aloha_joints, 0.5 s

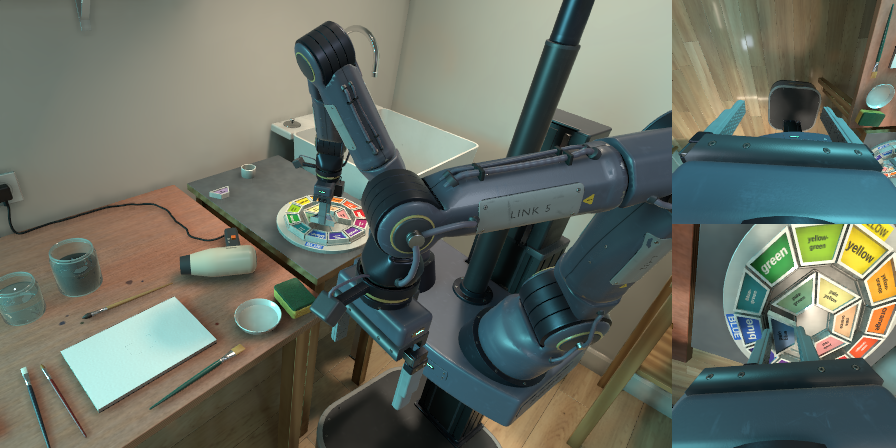R joints 5 25 -98 136 50 37 -87, 62 -446 60, 0 0 -100, -77 -64 0, 34. L joints -26 18 -3 92 -18 78 27, 427 126 278, 0 0 -100, 0 -100 0, 110. Torso joints 458. Base. Camera 715 363 720, -55 -63 -55, -79 60 10
[-0.451, 0.319, -0.059, 1.607, -0.310, 1.365, 0.479, 1.00, 0.093, 0.429, -1.703, 2.368, 0.873, 0.645, -1.520, 0.31, 0.458, 0.000, 0.000, 0.000]

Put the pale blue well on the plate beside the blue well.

[-0.450, 0.319, -0.059, 1.607, -0.310, 1.365, 0.479, 1.00, 0.256, 0.409, -1.507, 2.368, 0.929, 0.568, -1.560, 0.26, 0.458, 0.000, 0.000, 0.000]
